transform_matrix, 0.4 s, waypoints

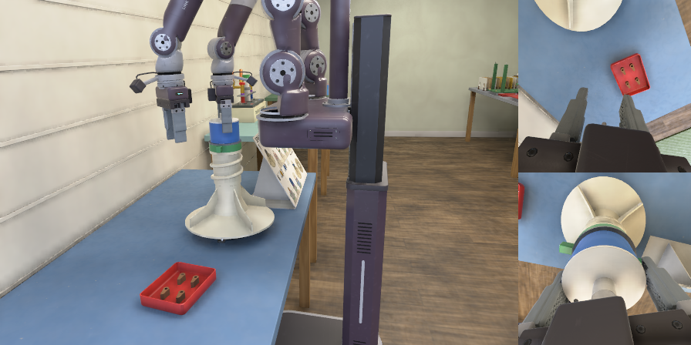R 274 37 342, 1 0 -100, 46 -89 0, 94. L 316 268 357, -1 0 -100, -76 65 0, 44. Base. Camera -159 1135 548, 28 -92 -29, -96 -28 -4
right matrix: 0.887 0.462 0.007 0.274 0.462 -0.887 0.003 0.037 0.008 0.001 -1.000 0.342; gripper: 0.094
left matrix: -0.648 -0.762 -0.009 0.316 -0.762 0.648 -0.003 0.268 0.009 0.005 -1.000 0.357; gripper: 0.044
base: 0.000 0.000 0.000

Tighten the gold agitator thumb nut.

right matrix: 0.886 0.463 0.008 0.271 0.463 -0.886 0.003 0.023 0.008 0.001 -1.000 0.392
left matrix: -0.648 -0.762 -0.008 0.316 -0.762 0.648 -0.003 0.268 0.008 0.004 -1.000 0.357
